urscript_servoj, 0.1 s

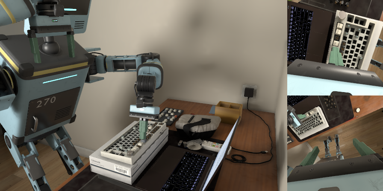R joints 157 32 -78 95 -53 115 -105, 400 -149 1216, 1 0 -100, 0 -100 0, 110. L joints 123 33 -97 96 -86 67 -17, 556 86 878, 11 -29 -95, -98 -18 -6, 0. Torso joints 361. Base. Camera 1073 -561 1319, -59 75 -31, 79 61 -2
servoj([2.7389, 0.5596, -1.3561, 1.6601, -0.9280, 2.0148, -1.8298]) # right
rq_move(0) # right
servoj([2.1514, 0.5678, -1.6879, 1.6743, -1.4985, 1.1639, -0.3053]) # left
rq_move(255) # left
set_torso([0.361])
set_base([0.000, 0.000, 0.0000])

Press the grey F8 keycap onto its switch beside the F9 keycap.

servoj([2.1437, 0.5671, -1.6909, 1.6730, -1.5052, 1.1575, -0.3059]) # left
set_base([0.000, 0.000, -0.0003])
